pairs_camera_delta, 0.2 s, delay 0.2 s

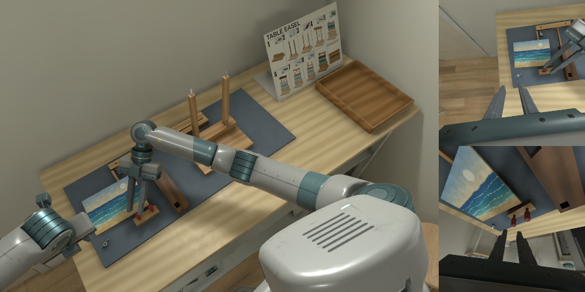R -275 207 1028, -16 97 20, 97 19 -14, 26. L -375 258 839, -17 36 92, 79 -51 35, 35. Base. Camera 1061, -1 -57 -82

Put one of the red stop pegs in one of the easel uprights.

R: position x=+1 y=+8 z=+9 | L: position x=+0 y=+0 z=+0
